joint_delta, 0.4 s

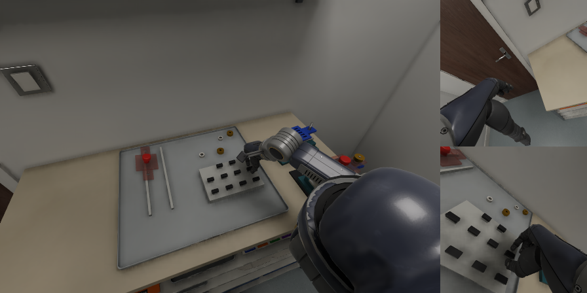R joints 98 60 -94 110 43 -63 29, 427 -403 51, 0 0 -100, 97 -26 0, 10, tips 15 29 124, 15 64 125, 6 43 75, -10 40 66, -22 39 60. L joints 94 88 -44 98 92 -99 4, 368 451 346, 0 0 -100, -100 0 0, 96, tips 15 12 123, 21 -106 124, 4 -106 125, -13 -107 122, -28 -104 102. Torso joints 602. Base. Head -34 44. Camera 100 -46 608, 59 -41 -70, -57 -83 0

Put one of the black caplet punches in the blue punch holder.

R502493492495493508497490t499508500i500494500m500500500r500500500l500500500 B500500500
